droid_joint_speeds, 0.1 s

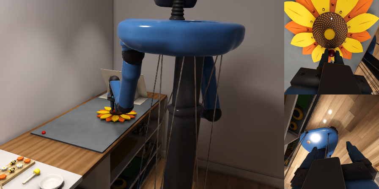R joints 0 -32 128 0 -96 0, 240 -215 768, 0 0 -100, 0 -100 0, 94. L joints -5 16 94 0 -110 -45, 523 178 833, -1 -1 -100, -76 -65 1, 22. Torso joints 657. Base. Camera -1100 683 1527, 87 -39 -32, -40 -92 4

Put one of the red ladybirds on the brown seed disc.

[0.00, 0.00, 0.00, 0.00, 0.00, 0.00, 0.00, -0.02, 0.14, -0.27, -0.01, 0.15, 0.16, 0.86, 0.000, 0.000, 0.000, 0.00]
